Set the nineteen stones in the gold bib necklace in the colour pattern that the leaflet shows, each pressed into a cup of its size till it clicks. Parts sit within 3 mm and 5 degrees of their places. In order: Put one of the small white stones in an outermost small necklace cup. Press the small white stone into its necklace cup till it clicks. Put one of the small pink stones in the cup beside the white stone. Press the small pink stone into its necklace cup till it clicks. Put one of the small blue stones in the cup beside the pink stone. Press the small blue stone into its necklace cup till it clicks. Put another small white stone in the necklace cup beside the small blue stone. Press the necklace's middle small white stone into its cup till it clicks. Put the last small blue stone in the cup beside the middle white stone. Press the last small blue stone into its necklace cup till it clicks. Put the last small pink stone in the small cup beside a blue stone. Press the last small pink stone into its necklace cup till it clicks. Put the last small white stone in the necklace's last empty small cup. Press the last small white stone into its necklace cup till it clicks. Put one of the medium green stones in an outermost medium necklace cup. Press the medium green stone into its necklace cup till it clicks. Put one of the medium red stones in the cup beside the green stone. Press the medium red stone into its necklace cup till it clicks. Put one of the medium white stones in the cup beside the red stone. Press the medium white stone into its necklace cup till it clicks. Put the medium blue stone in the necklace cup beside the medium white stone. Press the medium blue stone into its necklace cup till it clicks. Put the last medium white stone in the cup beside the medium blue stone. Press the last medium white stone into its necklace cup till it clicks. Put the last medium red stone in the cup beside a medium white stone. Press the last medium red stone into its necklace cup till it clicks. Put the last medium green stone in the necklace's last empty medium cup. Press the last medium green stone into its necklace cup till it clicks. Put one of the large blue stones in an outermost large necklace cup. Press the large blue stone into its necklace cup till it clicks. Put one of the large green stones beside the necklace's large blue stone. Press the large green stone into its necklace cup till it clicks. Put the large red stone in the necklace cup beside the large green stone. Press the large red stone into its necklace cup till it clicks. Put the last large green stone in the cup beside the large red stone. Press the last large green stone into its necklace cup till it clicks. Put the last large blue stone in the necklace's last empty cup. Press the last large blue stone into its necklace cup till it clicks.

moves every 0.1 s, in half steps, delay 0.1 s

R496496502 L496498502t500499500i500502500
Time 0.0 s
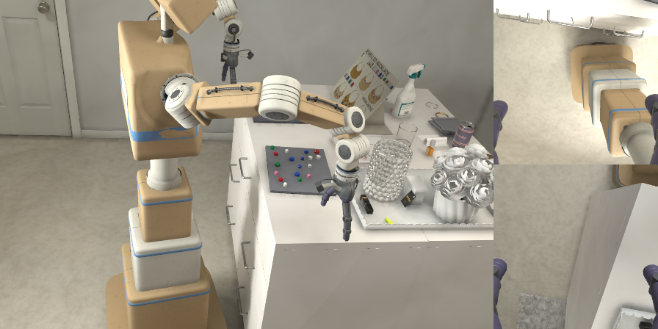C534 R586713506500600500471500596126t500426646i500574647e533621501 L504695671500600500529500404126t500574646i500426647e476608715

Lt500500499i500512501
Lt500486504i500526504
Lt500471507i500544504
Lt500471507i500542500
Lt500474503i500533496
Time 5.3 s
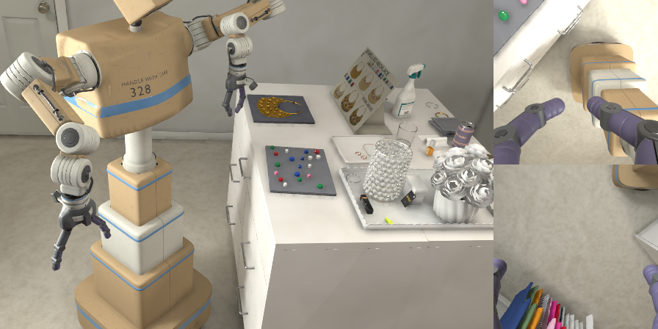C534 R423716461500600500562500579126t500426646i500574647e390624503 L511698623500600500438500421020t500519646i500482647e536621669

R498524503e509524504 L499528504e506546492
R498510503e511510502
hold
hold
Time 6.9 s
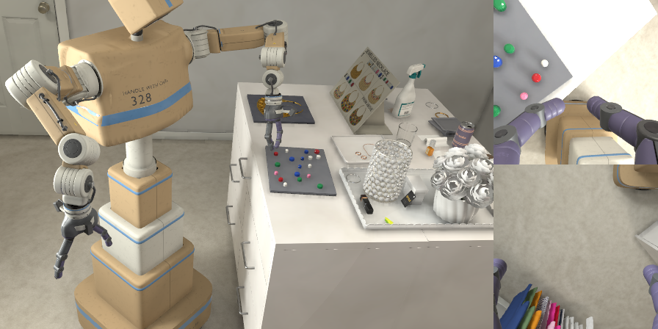C534 R423721461500600500562500579126t500426646i500574647e391626503 L562725613523592467453481414020t500519646i500482647e543650690

L652564643514470454500
L588536605513480470500
L537514552507490486500
hold
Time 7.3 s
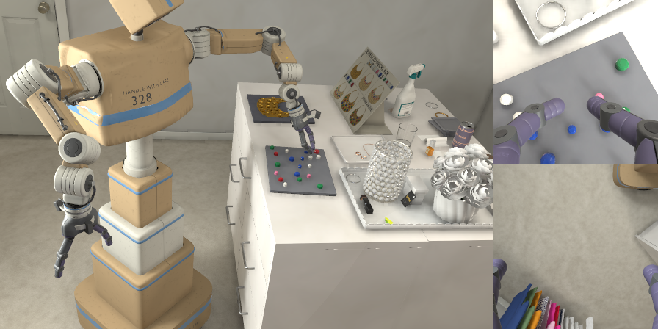C534 R423721462500600500562500579126t500426646i500574647e391626503 L590736638550585482467499406020t500519646i500482647e542657700

L499498502
hold
hold
hold
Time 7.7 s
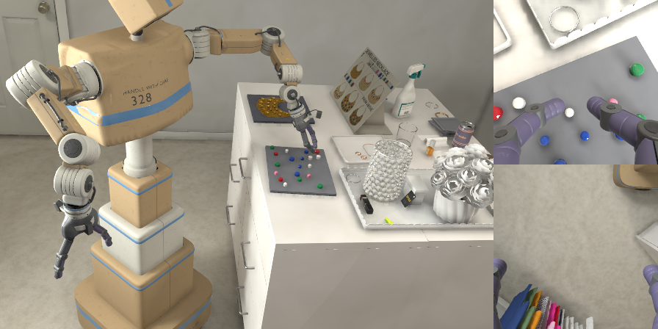C534 R423721461500600500562500579126t500426646i500574647e391626503 L590736638551584482467500406020t500519646i500482647e542657700

hold
L497496501
hold
hold
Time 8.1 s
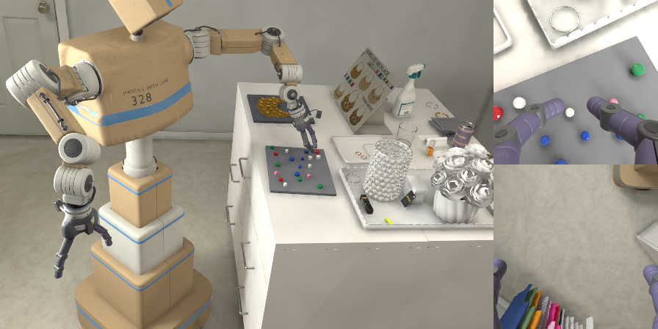C534 R423721461500600500562500579126t500426646i500574647e391626503 L590736638551584482467500405020t500519646i500482647e542657700

hold
L499516504
L499536509501498498500
L498552513
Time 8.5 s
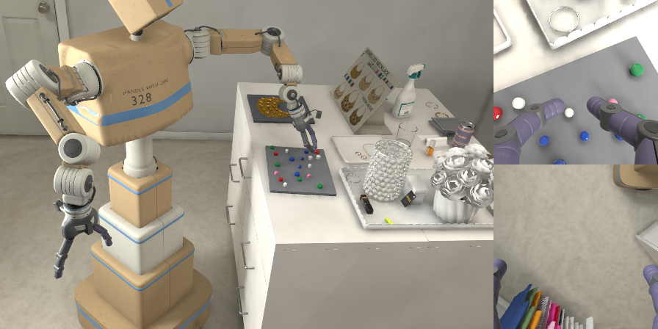C534 R423721461500600500562500579126t500426646i500574647e391626503 L591739638551584482468500405020t500519646i500482647e542659700

L498560513500498500500
L498558513
L498544511498498499500
L497522508
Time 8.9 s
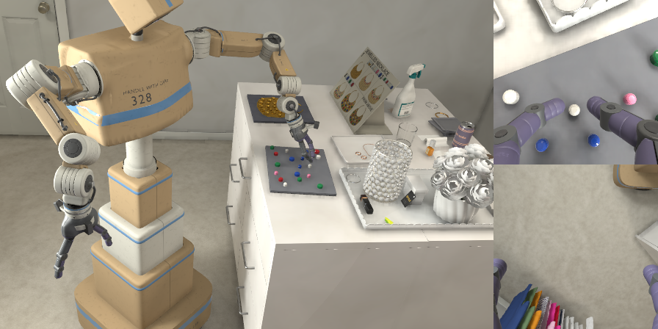C534 R423721461500600500562500579126t500426646i500574647e391626503 L591752641552584484469500405020t500519646i500482647e542664699

hold
hold
L497498501
L497500501
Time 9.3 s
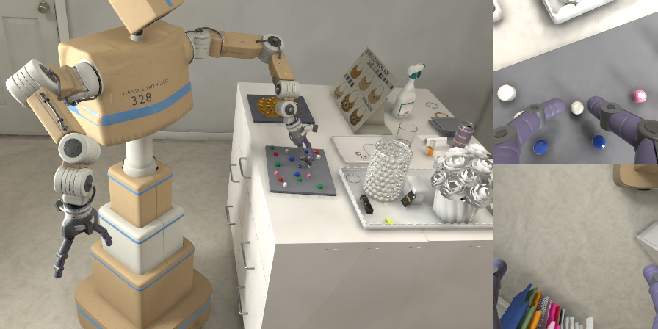C534 R423721461500600500562500579126t500426646i500574647e391626503 L590753641552584484470500405020t500519646i500482647e542665699

L499510502
L499520502
L499522502
L497518501
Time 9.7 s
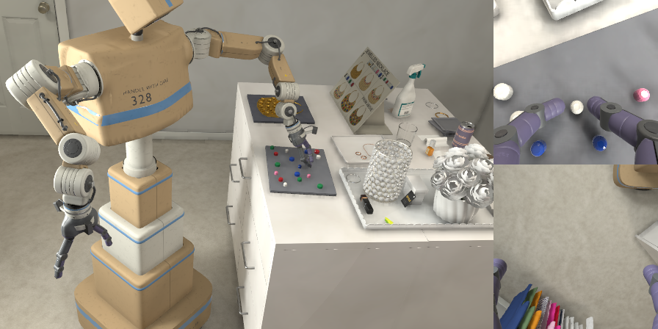C534 R423721461500600500562500579126t500426646i500574647e391626503 L591757641552584484470500405020t500519646i500482647e542667698

L496510502
hold
hold
hold
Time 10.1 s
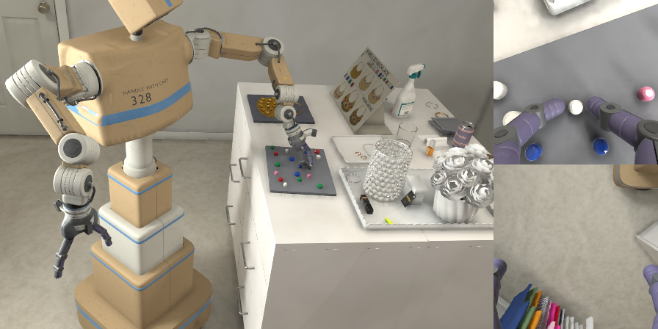C534 R423721461500600500562500579126t500426646i500574647e391626503 L591758641552583483470500405020t500518646i500482646e542667698

Lt500496500i500505500
hold
hold
Lt500495500i500505500
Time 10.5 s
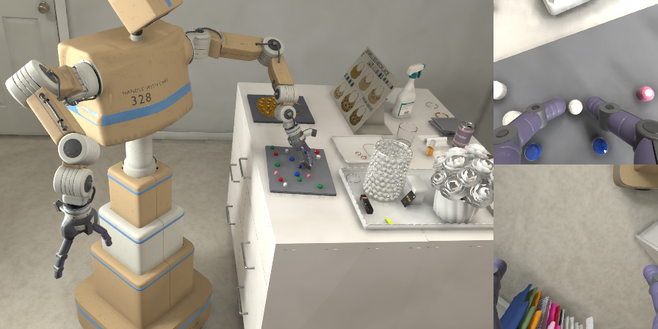C534 R423721461500600500562500579126t500426646i500574647e391626503 L590758641552583483470500405014t500516646i500485647e542667698

Lt500499499i500502499
Lt500498499i500503499
L500494507t500498499
L499474509
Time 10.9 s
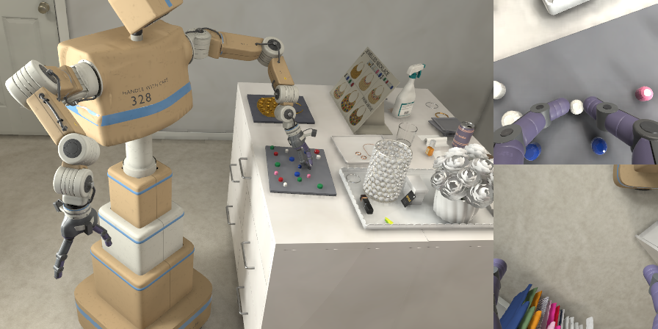C534 R423721461500600500562500579126t500426646i500574647e391626503 L590758641552584483470500405012t500515646i500487646e542667698

R498496503 L495460521500496500500
L491462542500488500500
L488474564500478500500
L487484588500470500500
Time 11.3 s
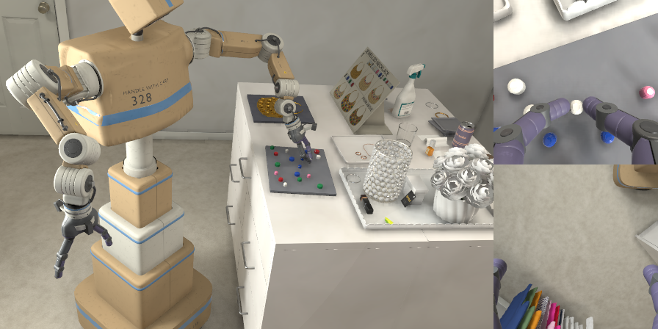C534 R423721461500600500562500579126t500426646i500574647e391626503 L589752647553584486475500403011t500515646i500487646e540664705

L484490603500466500500
L485494605502464501500
L484496603502462501500
L483498600502460501500
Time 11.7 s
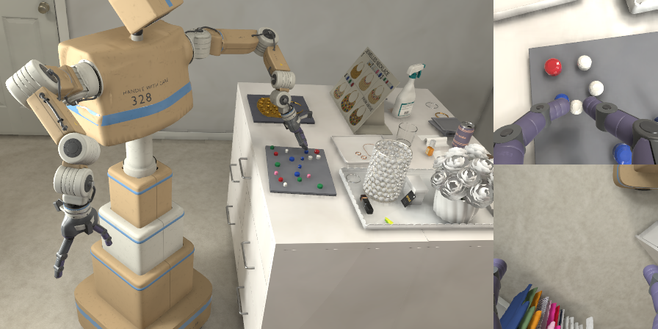C534 R423721462500600500562500579126t500426646i500574647e391626503 L586750671554584502503500400011t500515646i500487646e534663717

L485498598500460500500
L485498598500462500500
L485498594502462501500
L486498592502462501500
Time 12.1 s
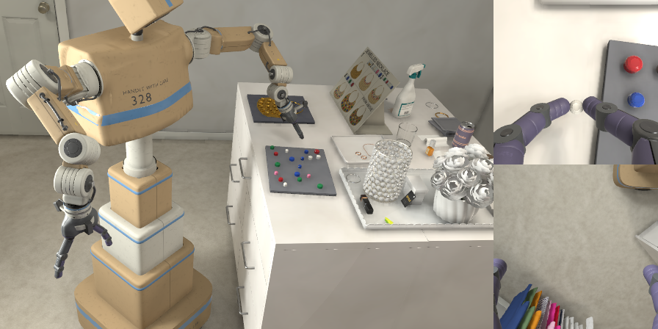C534 R423721462500600500562500579126t500426646i500574647e391626503 L583750692552584516531499405011t500515646i500487646e529662724

L488498593503462499500
L487498595501462498500
L486498592500462500500
L485498594500462500500
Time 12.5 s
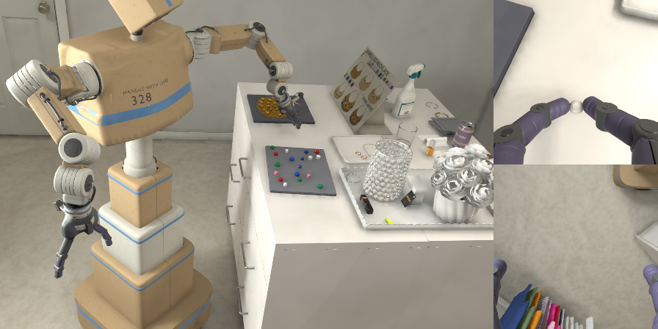C534 R423721461500600500562500579126t500426646i500574647e391626503 L580750710546584529553499415011t500515646i500487646e524662730

L485496594502462501500
L487496595502462501500
L486498596500462500500
L486498599501462498500
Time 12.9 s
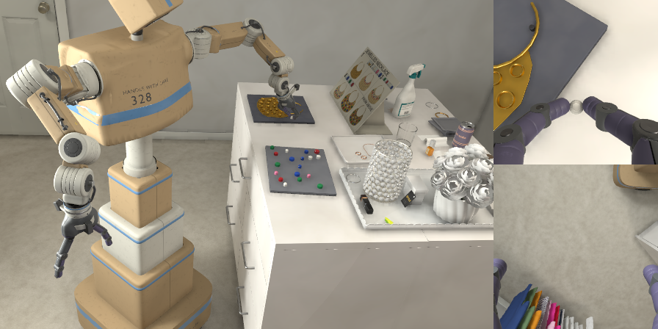C534 R423721461500600500562500579126t500426646i500574647e391626503 L577750733534584541577500436011t500515646i500487646e520661734

L487496598501464498500
L485496601500462500500
L485496601500462500500
L486496604503462499500
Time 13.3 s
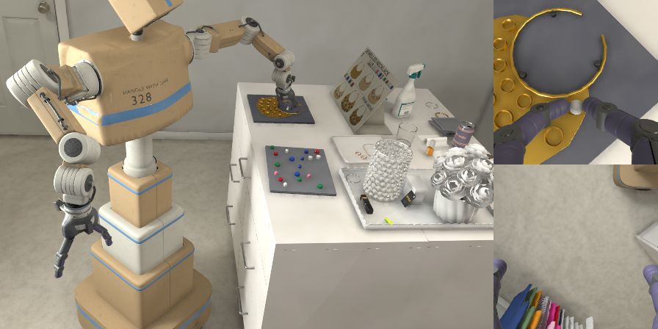C534 R423721462500600500562500579126t500426646i500574647e391626503 L574750754522584549592500460011t500515646i500487646e517660736

L485498608503462499500
L485500605500464500500
L486502596500468500500
L487502583503474499500
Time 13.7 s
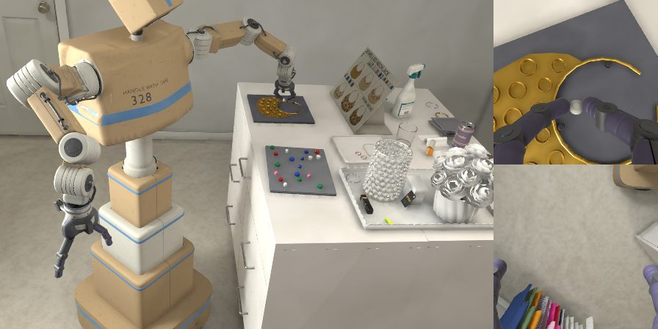C534 R423721462500600500562500579126t500426646i500574647e391626503 L571751776508584553599500485011t500515646i500487646e521662733

L492502555503482499500
L496500524
hold
hold
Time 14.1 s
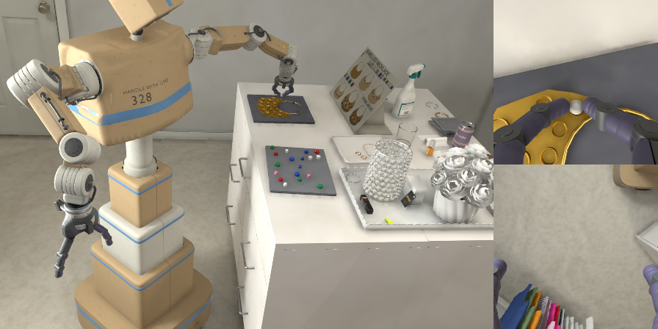C534 R423721462500600500562500579126t500426646i500574647e391626503 L570752784503584554600500493011t500515646i500487646e524665730

hold
hold
L497496498
L498496496
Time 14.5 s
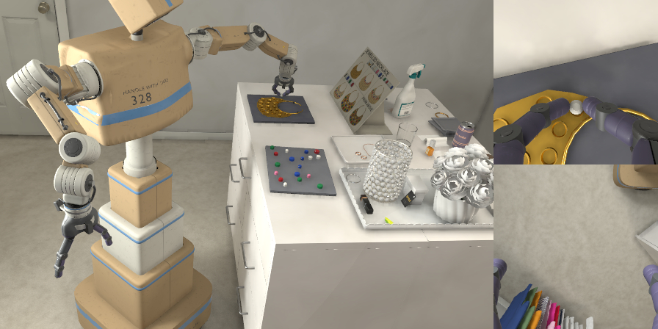C534 R423721462500600500562500579126t500426646i500574647e391626503 L570752784503584555600500493011t500515646i500487646e524665730

hold
hold
hold
L496510502
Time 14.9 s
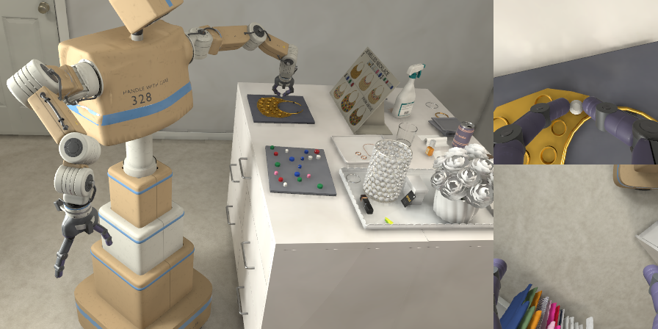C534 R423721462500600500562500579126t500426646i500574647e391626503 L570752783503584555600500493011t500515646i500487646e524665730

L498520503
L499514502
L498504499
hold
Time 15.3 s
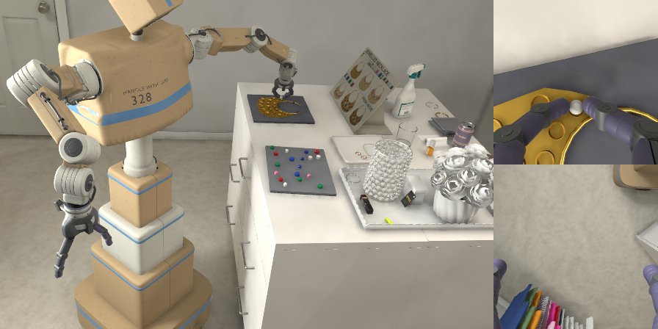C534 R423721462500600500562500579126t500426646i500574647e391626503 L570755784503584555600501493011t500515646i500487646e525667728

L496496499
hold
L497500501
L497504501
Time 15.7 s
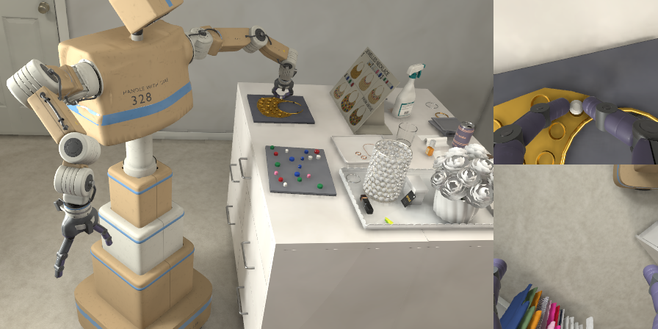C534 R423721462500600500562500579126t500426646i500574647e391626503 L570755784503584555600500493011t500515646i500487646e525667728

L497506501
L496504499
L496502499
hold
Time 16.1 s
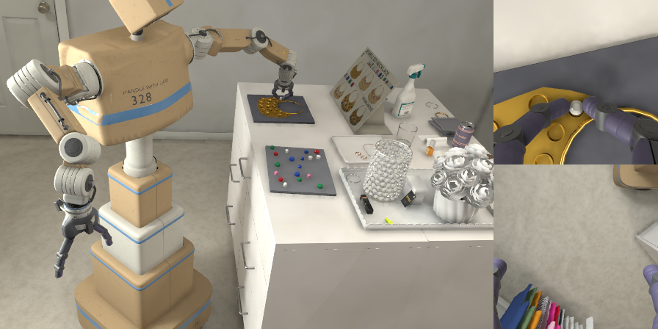C534 R423721462500600500562500579126t500426646i500574647e391626503 L570757784503584555600500493011t500515646i500487646e526668727

hold
hold
L497494501t500499500i500501500
L497492501t500499500i500501500
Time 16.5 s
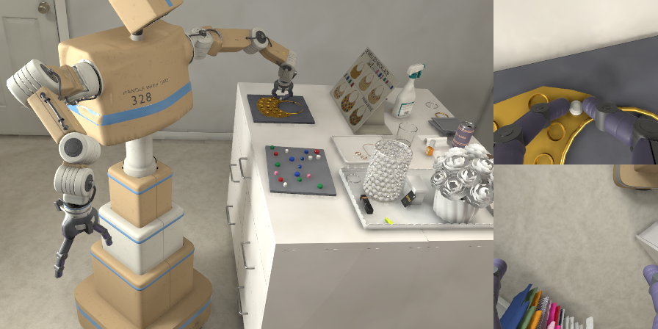C534 R423721462500600500562500579126t500426646i500574647e391626503 L570757784503584555600500493011t500515646i500487646e526668727

L498484499t500502500i500498500
L498476499i500498500
L497482498t500502500
L496490499i500498500
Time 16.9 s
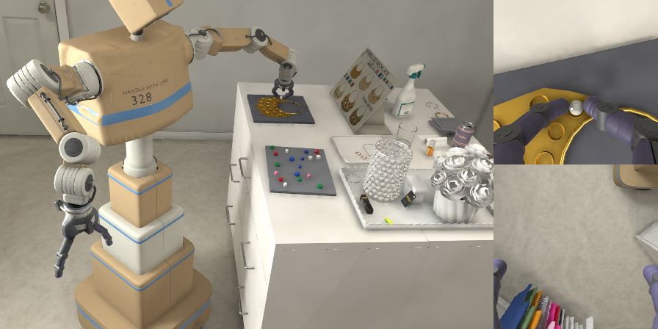C534 R423721462500600500562500579126t500426646i500574647e391626503 L570754784504584554600500493014t500516646i500485646e525666729

hold
hold
L497498498t500495500i500505500
L495500497i500505500
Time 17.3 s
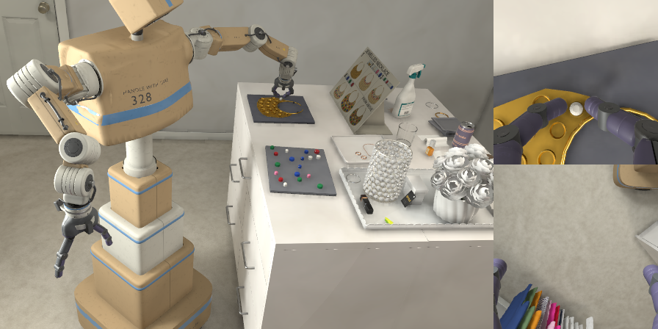C534 R423721462500600500562500579126t500426646i500574647e391626503 L570754784503584555600500493016t500517646i500484646e525666729

L497502498
L496502499t500495500i500505500
L496506499t500495500i500505500
L497510501i500505500
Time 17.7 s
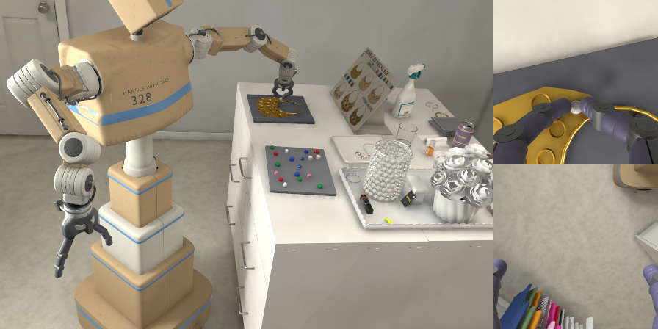C534 R423721462500600500562500579126t500426646i500574647e391626503 L570756783503584555600500493002t500510646i500490647e525667728

L498514499t500501500i500505500
L497516498t500498499i500504498
L497518498t500497499i500505498
Li500504498
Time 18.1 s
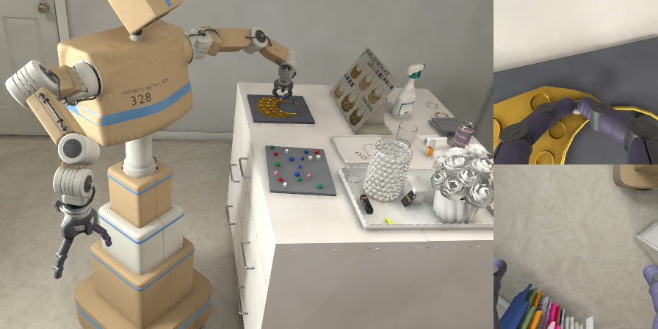C534 R423721461500600500562500579126t500426646i500574647e391626503 L570756783504583555600500493001t500510645i500492646e526668727

L498514499
hold
L498510499t500497500i500503499
L498490499t500499500i500501500
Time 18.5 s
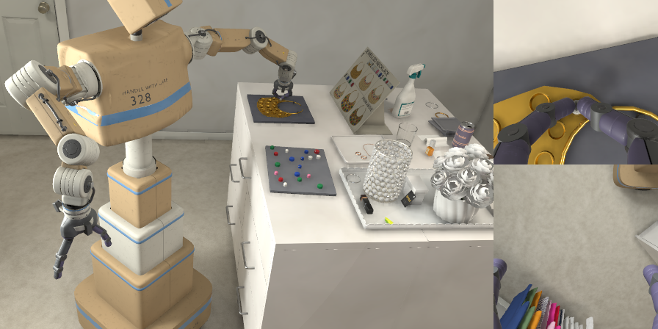C534 R423721461500600500562500579126t500426646i500574647e391626503 L570756783504583555600500493001t500510645i500492646e526668727

L499472494497502501500t500501500i500499500
L499468473497508501500t500504500i500497500
L498476446500518500500t500509500i500490500
L502482415500528500500
